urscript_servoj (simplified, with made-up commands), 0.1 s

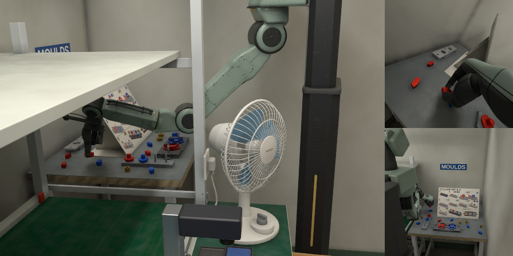R joints -26 40 67 -40 -96 86, 755 184 860, 18 4 -98, 42 -90 4, 2, tips 20 41 148, 22 72 150, 8 53 81, -13 49 72. Torso joints 581. Base. Camera -149 1437 1371, 33 -90 -27, -94 -33 -3
servoj([-0.4582, 0.7034, 1.1721, -0.6979, -1.6733, 1.5002])
rq_move(250)
set_thumb([0.020, 0.041, 0.148])
set_index([0.022, 0.072, 0.150])
set_middle([0.008, 0.053, 0.081])
set_ring([-0.013, 0.049, 0.072])
set_torso([0.581])
set_base([0.000, 0.000, 0.0000])

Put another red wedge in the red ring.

servoj([-0.4456, 0.6082, 1.3769, -0.6877, -1.7232, 1.3569])
rq_move(255)
set_thumb([0.021, 0.049, 0.146])
set_index([0.023, 0.063, 0.147])
set_middle([0.008, 0.053, 0.077])
set_ring([-0.013, 0.050, 0.069])
